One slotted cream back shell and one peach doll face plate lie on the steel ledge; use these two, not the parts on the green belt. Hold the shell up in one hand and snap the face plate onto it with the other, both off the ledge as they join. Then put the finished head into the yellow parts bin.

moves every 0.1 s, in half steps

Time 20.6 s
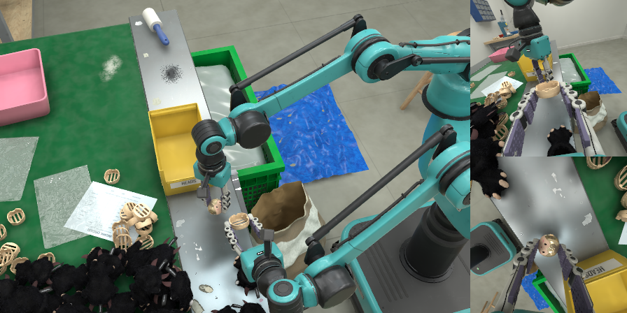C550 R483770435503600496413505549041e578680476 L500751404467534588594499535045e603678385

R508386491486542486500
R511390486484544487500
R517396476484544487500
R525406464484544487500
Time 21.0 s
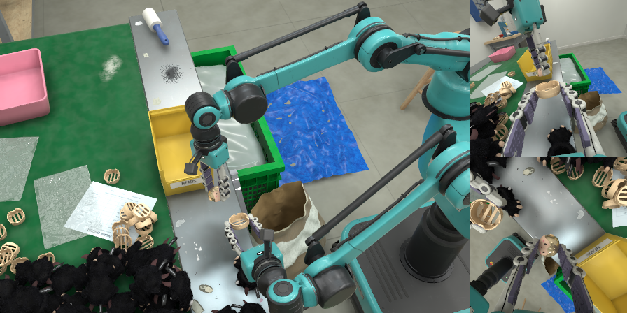C550 R485752432509599486429516568041e579674478 L499751404467534588594499535045e603678385

R531418452486544486500
R540434434486544486500
R546448424486542486500
R548464417487540487500
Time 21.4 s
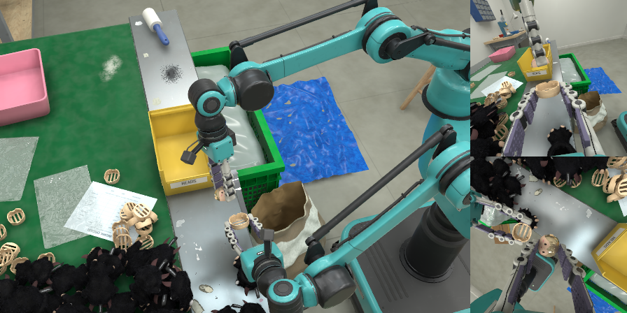C550 R490741424512597477447525581041e583668477 L500751404467534588594499535045e603678385

R547478421488536489500
R535502438491526492500
R526518459493514495500
R512520480
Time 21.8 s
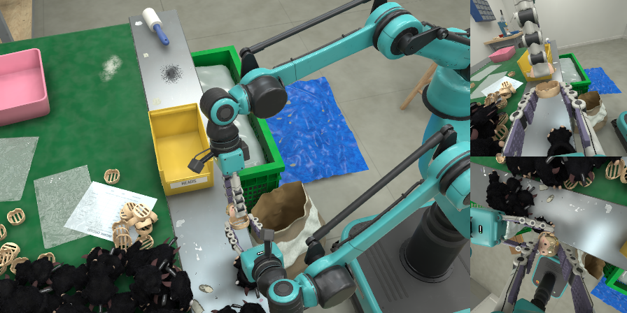C550 R497739410512594469466533588041e586664475 L500751404467534588594499535045e602678386

hold
hold
hold
hold
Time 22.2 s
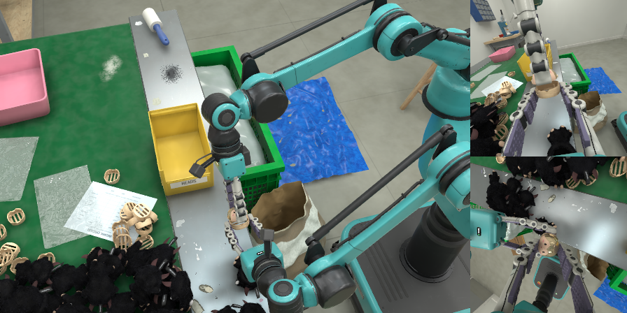C550 R498741409512594468467534588041e586664474 L500751404467534588594499535045e603678385

hold
R504500502
R505502503
R507504502
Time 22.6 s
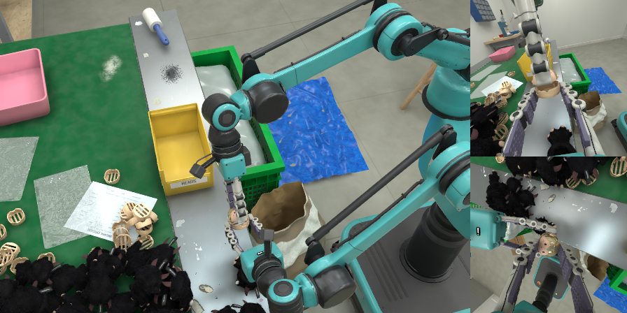C550 R498741409512594468467534588041e586664474 L500751404467534588594499535045e603678385

R506506501
R503508497
R503510497
R505512496
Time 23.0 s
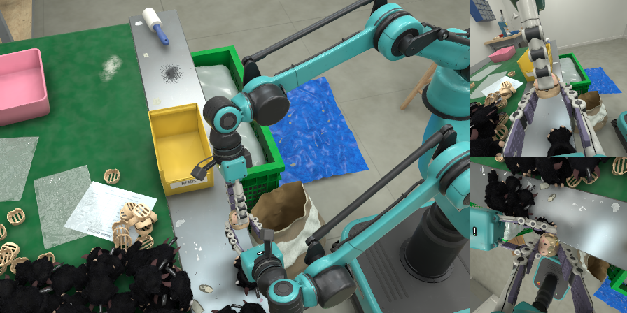C550 R498743409512594468467534588041e586664474 L500751404467534588594499535045e603678386

R505512496
R505512496
R505514496
hold
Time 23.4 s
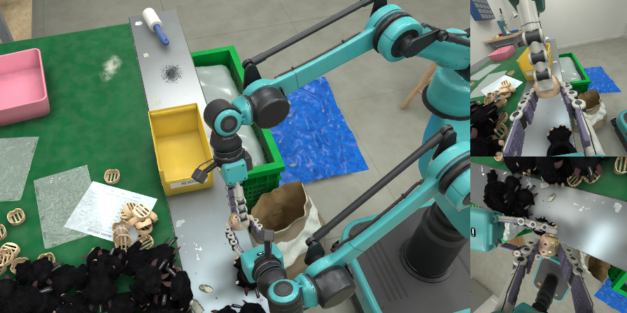C550 R498745408512594468467534588041e586664474 L500752404467535588594500535045e603678385

hold
hold
hold
R503500500
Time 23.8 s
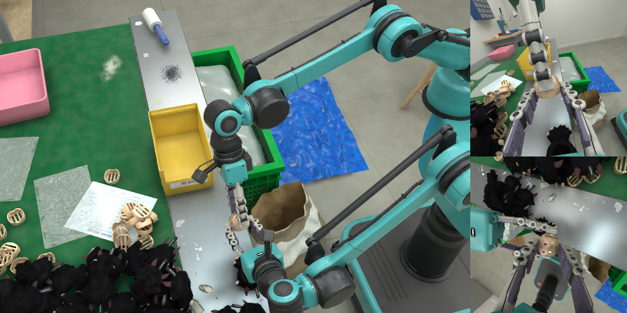C550 R498745408512594468467535588041e586664474 L500752404467535588594500535045e602679385

R501494504
R501488504
R501486507
R502488506
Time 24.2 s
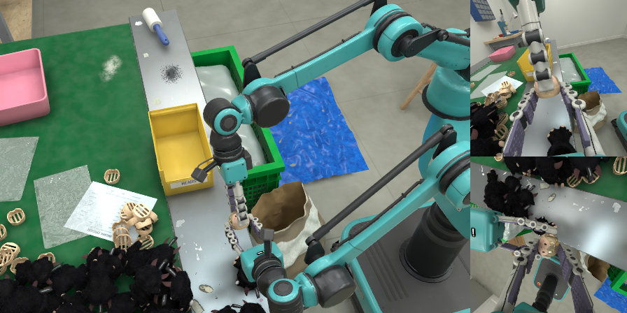C550 R498744409512594468467534588041e586664474 L500751404467534588594500535045e603678386

R501490504
hold
hold
hold
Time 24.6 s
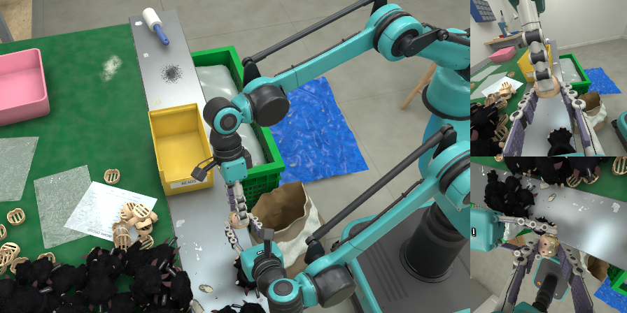C550 R498743409512594468467534588041e586664474 L499751404467534588594499535045e603678386

hold
L503500500500500500527
hold
hold
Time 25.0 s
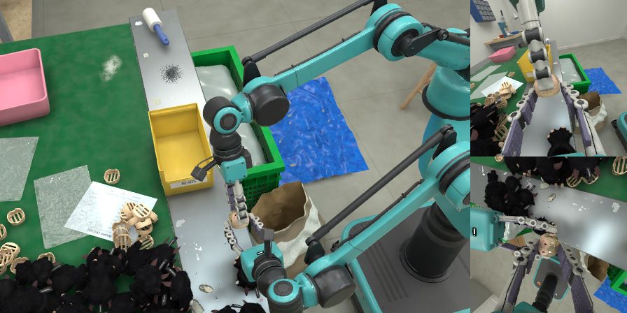C550 R498743409512594468467534588041e586664474 L500751404467533588594499535059e603678385

hold
hold
hold
R499484511
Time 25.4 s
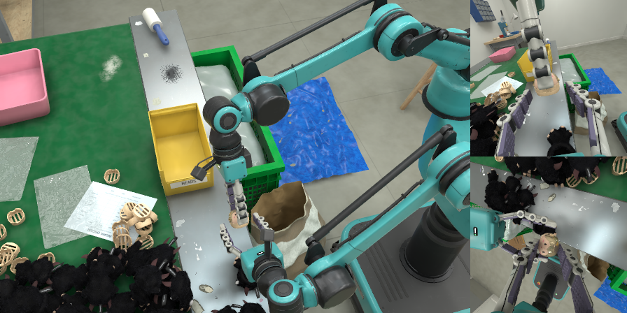C550 R498743409512594468467534588041e586664474 L500751404467534588594499535072e602679385

R493460526501500502500
R480450555504500505500 L505492491
R464460586509500508500 L513486474
R451480614513502510500 L518478455
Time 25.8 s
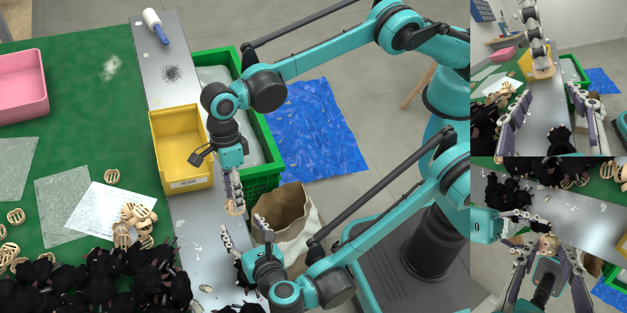C550 R495737416510595470466532589041e586661477 L500751402467534588594499535072e603678385

R444494628516502510500 L521474444
R441500633517502512500 L523474446
R441500633519502513500 L521478452
R442500632519500513500 L515484467
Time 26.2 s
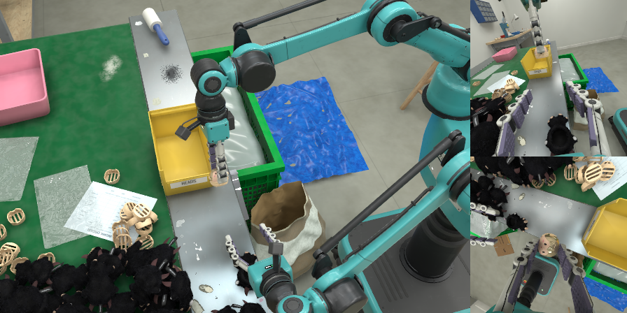C550 R485737438504598479465521591041e584661484 L504747393467534588594499535072e606677381

R442500632519500513500
R442502632519500513500 L503492495
R441502633519502513500
R442512629517502515500
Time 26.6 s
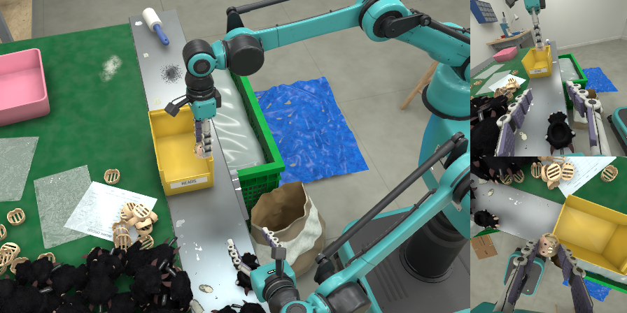C550 R475737460497599489464509593041e581663490 L504746391467534588594499535072e606677380

R443528623516502513500
R451558599514500511500
R462592567
R474618534507500505500 L501498502
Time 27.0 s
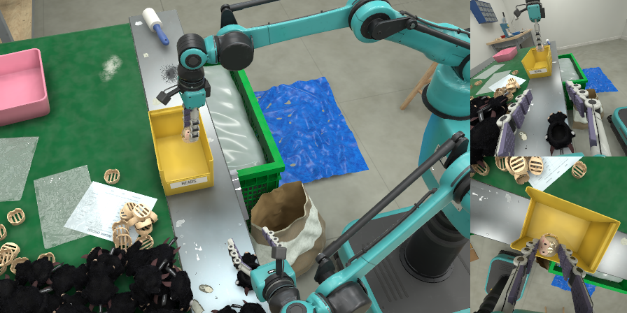C550 R466746478491600497465500594041e577669495 L504746391467534588594499535072e606677380

R482630512
R488624502
R490606498
R493582498
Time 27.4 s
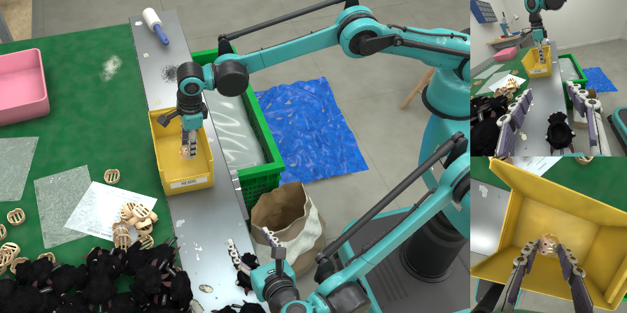C550 R463768479489599499465498594041e573680495 L504746391467534588594499535072e606676380

R496558498
R500536500
R500518500
hold
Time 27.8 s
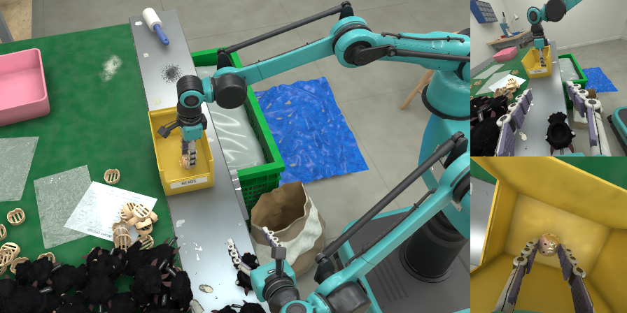C550 R462776479489599499465498594041e571686495 L504746391467534588594499535072e606676380

hold
hold
hold
hold
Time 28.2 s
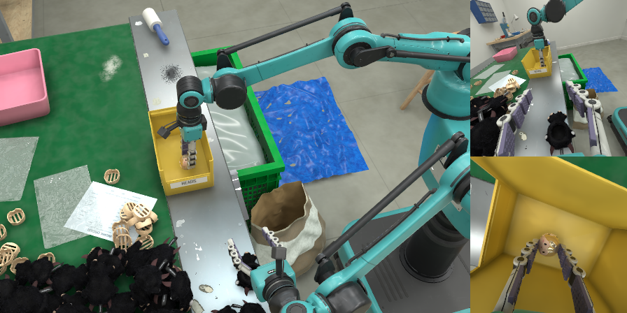C550 R462776479490599499465498594041e571687495 L504746391467534588594499535072e606677380

hold
hold
R503496500500500500517
hold
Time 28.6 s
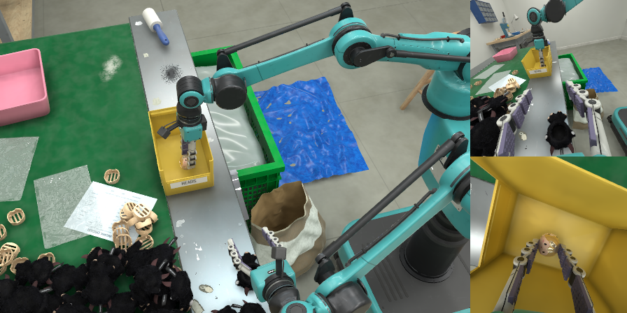C550 R462776479490599499465498594042e571687495 L504746391467534588594499535072e606677380

hold
hold
L502496499
hold
